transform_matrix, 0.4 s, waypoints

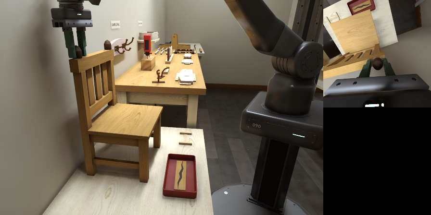R 518 -549 439, 0 0 -100, 98 21 0, 34. Base. Camera 942 35 531, -78 -51 -37, -55 83 1
matrix: -0.211 0.977 -0.002 0.518 0.977 0.211 0.004 -0.549 0.004 -0.001 -1.000 0.439; gripper: 0.034
base: 0.000 0.000 0.000

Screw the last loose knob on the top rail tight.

matrix: -0.904 0.428 -0.001 0.518 0.428 0.904 0.002 -0.549 0.002 0.002 -1.000 0.439
